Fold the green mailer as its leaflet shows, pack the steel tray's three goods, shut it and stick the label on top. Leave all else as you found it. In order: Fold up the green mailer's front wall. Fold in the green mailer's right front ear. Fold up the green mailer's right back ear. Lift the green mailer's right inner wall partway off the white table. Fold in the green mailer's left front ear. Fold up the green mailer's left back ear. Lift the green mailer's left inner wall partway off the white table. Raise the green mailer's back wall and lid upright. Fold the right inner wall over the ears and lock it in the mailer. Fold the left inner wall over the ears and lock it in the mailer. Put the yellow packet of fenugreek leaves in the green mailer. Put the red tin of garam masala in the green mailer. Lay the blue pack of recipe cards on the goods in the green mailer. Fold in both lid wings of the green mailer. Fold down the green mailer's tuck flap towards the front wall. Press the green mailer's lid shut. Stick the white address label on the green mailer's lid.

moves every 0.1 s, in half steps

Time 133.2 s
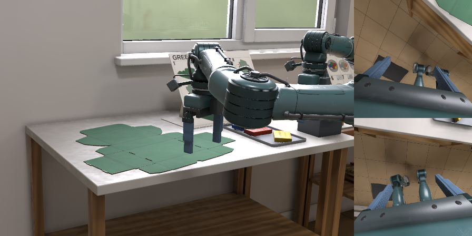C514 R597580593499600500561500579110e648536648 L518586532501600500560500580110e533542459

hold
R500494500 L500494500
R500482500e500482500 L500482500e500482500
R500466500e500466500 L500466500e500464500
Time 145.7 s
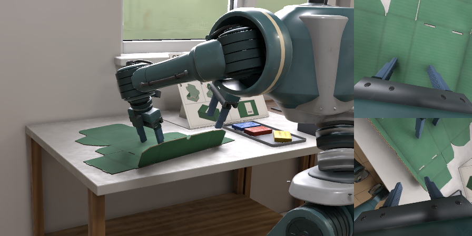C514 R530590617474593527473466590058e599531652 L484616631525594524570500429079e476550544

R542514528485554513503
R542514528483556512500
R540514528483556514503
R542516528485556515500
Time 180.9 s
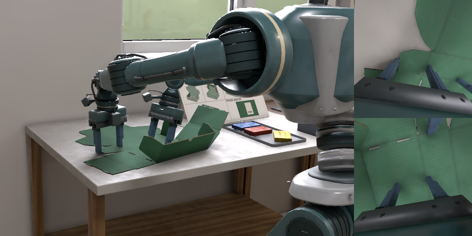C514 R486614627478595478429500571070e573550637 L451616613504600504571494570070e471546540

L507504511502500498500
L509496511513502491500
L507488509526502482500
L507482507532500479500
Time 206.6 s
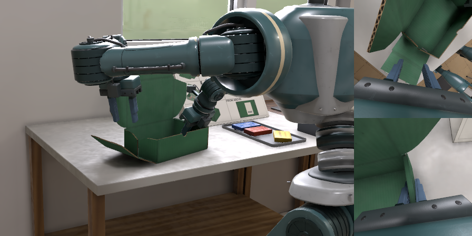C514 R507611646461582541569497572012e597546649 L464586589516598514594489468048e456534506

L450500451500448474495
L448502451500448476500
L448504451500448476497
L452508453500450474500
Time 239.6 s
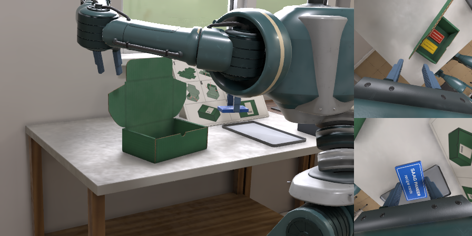C514 R549592673500600501480500598058e623533654 L453554603513595527592498461050e458516515

R437478418498542500500e458492502
R439478420498542500500e450494501
R439482422500542500500e448498499
R435484424500540500500e438500496
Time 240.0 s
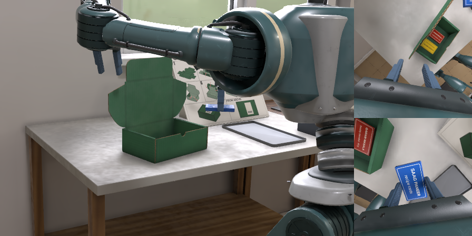C514 R536588656500600500511500599058e612531654 L453554603513595527592498461050e458516515

R428486427500540500500e426500491
R424490431500538500500e419500486
R422496435500536502500e419496482
R418498436500534502500
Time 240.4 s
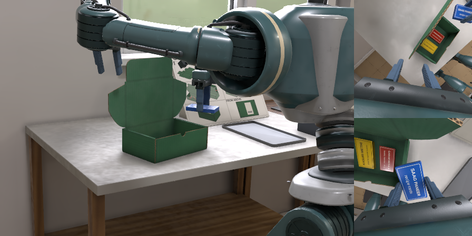C514 R520585640500600500539500592058e595531651 L453554603513595527592498461050e458516515

R417496438500534500500
R418498436498536500500
R419502438500536502500
R429518445500532502500
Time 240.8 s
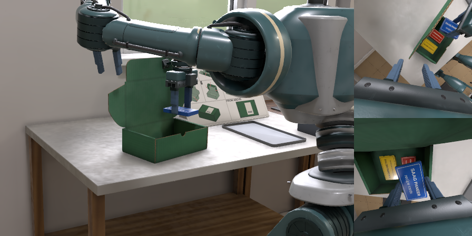C514 R502585627500600500562500579058e576532643 L453554603513595527592498461050e458516515

R440540456500526500500
R462564474500514500500e463526468
R485576491e484530482
R498568502
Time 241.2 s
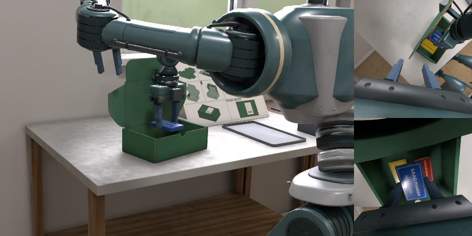C514 R493597620500600500571500571058e567537636 L453554603513595528592498461050e458516515

R500556502
R500546500
R500540500
R500524500
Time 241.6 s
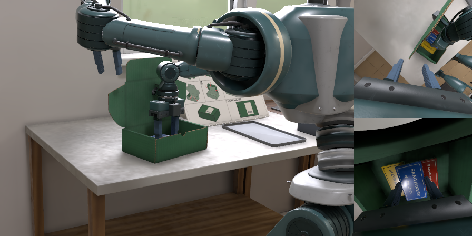C514 R493608621500600500571500571058e567543634 L453554603513595528592498461050e458516515

R502508500500500500508
R500500500
hold
R500500500
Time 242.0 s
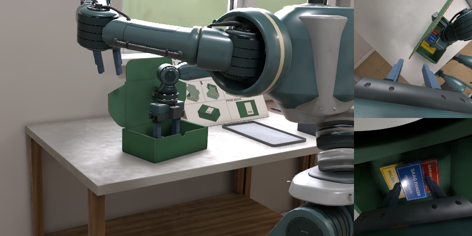C514 R493609621500600500571500571066e567544634 L453554603513595528592498461050e458516515

hold
hold
R500456500 L502502502
R502410500 L502506504
R508392505e512444521 L503508506
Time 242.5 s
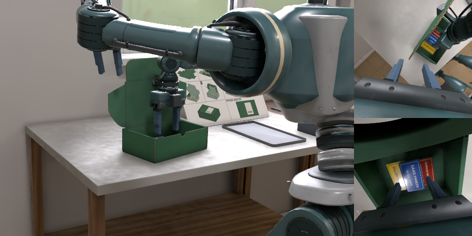C514 R494597621500600500570500571066e567539636 L453555604513595528592498461050e458516515

R517402512500498502500e516448524 L503508506
R532426527499480508500e547462538 L501508506
R546452540499462514496 L501506506
R557468554498452518500 L503506506
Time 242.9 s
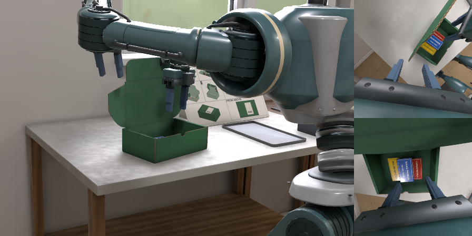C514 R502582627492600499556505583062e577531644 L453556605513595527592498461050e458517516

R561476560498450518500 L503506506
R561480562498452520500 L503506506
R556480563498454524497 L501506506
R546478563497458530500 L501508506
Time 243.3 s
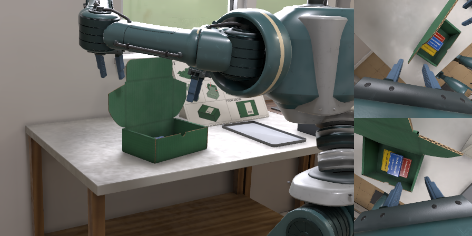C514 R514578641476597492521513597059e599532652 L454558606513595527592498461050e458518517

R536474562497464536497 L501508506
R531472559496466540500 L503506506498500500500
R529472561496466542497 L503506506
R519474558496466540500e563510496 L503506506
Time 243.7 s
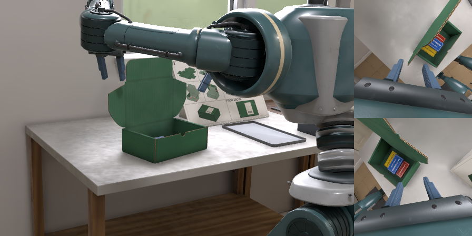C514 R521572654452586480491518598053e619536654 L455559608513595527592498461050e459518519

R505476557498468540500 L501508506
R485480555504470543500 L501508506
R465488549510474545500 L503508506
R449502529508480539500 L501506506
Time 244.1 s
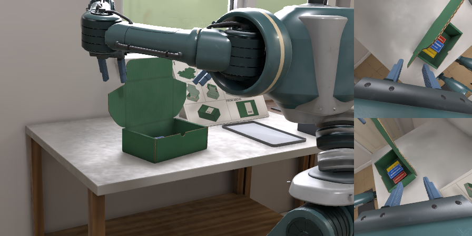C514 R516568665433568471467508594053e623540653 L455561609513595527592498461050e459519520

R447516509508486527497 L502506504
R466514501505492514500
hold
R500500500
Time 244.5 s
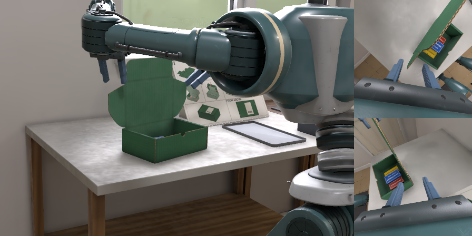C514 R510570666428562468461502592050e619544652 L455561609513595527592498461050e459519521

hold
hold
hold
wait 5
R491512491500500502495 L504518502500502500495
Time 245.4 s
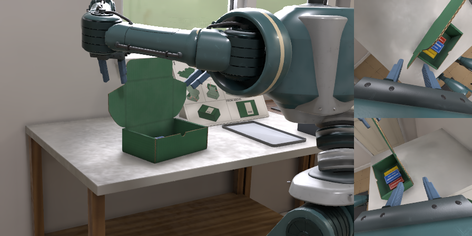C514 R510570666428562469462502592050e619544652 L455561610513595527592498461049e459519521

R480524480500500502491 L508538505502502500491
R476530476500498500500 L509548507502502500500
R480528478502498500491 L509544507500502500491e500514500
R492518483 L508526503
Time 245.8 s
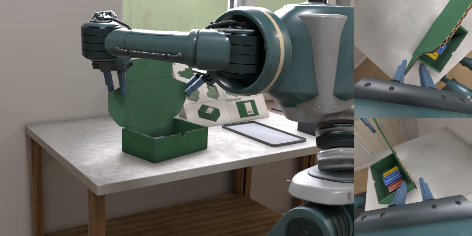C514 R506576661428562468461501592032e616547651 L457571611514595527591498459032e459523521

R501506484500502500491 L508510499500500502491
R509502487 L507502495
R509498489500502500492 L507498495500498500492
R509498489 L505498494
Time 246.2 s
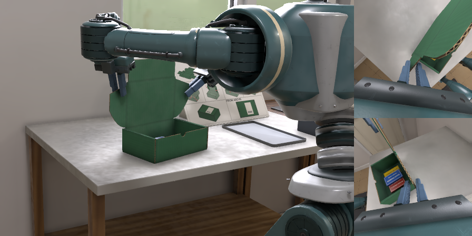C514 R507576658428562469462501593016e619547651 L459571610513595527592499460015e458523520

R509498487500500500493 L504500496500498500493
R507500489500502500500 L504500496500496500500
R505500492500504500496 L504500498500496500496
hold
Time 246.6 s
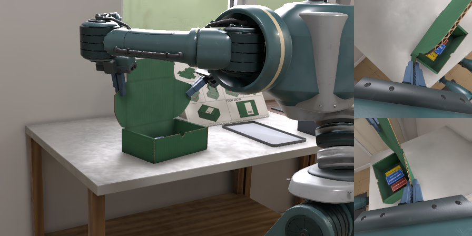C514 R509576656427562470463501593003e621546651 L460571609512595528593499462003e458523519

R502500502500502500497 L500500498500498500497
hold
hold
hold
R502502496500522500500 L504500498500480500500
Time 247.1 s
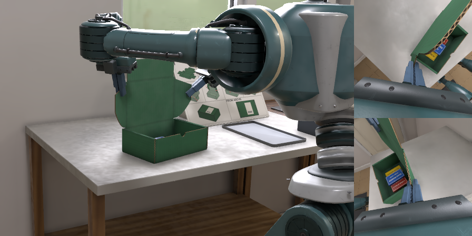C514 R509576656427562470463501593002e621546651 L460571609512595528593499462002e458523519

R503502488502542500500 L510502497502458502500
R508502481502550502500 L513502495504450502500
R506504478502548502500 L513502495502450502500
R504504478502546504500 L514502495504450502500
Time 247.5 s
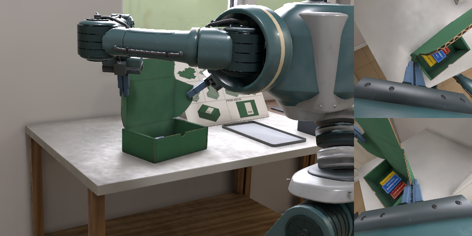C514 R510577652421561498496499600002e629544651 L463571609500595532600501495002e457522516

R502506478503546506500 L516502495508450503500
R502506478503548506500 L516504495508450505500e500486498
R500506480503548508500 L516504497510452505500
R498506482503548508500 L516504497510452503500
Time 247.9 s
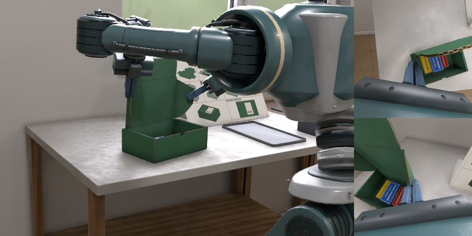C514 R510577647421555528532496595002e627553648 L466572608484592535595504531002e457520515

R495504484503546510500 L516504497512450503500
R495504486503546510500 L516504497514452503500
R495506486503546512500e438552470 L516506497516452503500
R497508484505546516500e441550466 L516508495518454504500
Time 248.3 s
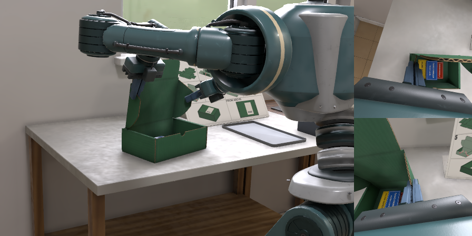C514 R509578643431547555562499578002e615565643 L470572607469589535578502563002e458520518

R501512484508540521500e453548462 L517512494521460508500
R507518485518528528500e485546464 L522518484528472519500
R513522485527514531500 L522524476532486527500
R519526488533502531500 L523530472533498533500
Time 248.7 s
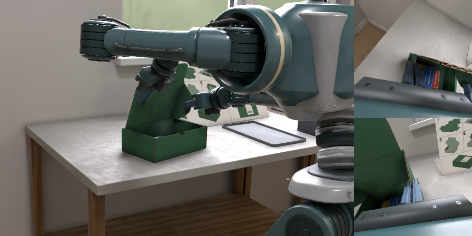C514 R510582639437526573576504565002e611575635 L475576605452576544564497577002e458524519

R519526492534494527500 L518530476529506535500
R513518495521494516500 L512520483516506522500
hold
hold
